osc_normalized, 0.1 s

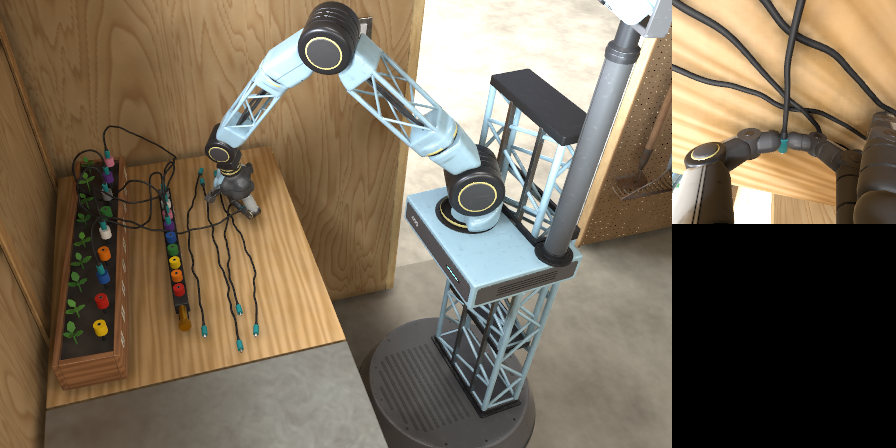R 559 -398 883, -14 -15 -98, 42 -91 7, 5, tips 0 -16 156, 30 116 165, 0 13 159, -30 107 170. Base. Camera 822 1015 2073, -28 -70 -66, -93 36 2

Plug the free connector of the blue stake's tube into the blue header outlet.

[0.000, 0.000, 0.000, 0.000, 0.000, 0.000, 1.00, 0.000, 0.000, 0.000, 0.000, 0.000, 0.000, 0.000, 0.000, 0.000, 0.000, -0.006, 0.004, 0.000, 0.000, 0.000]
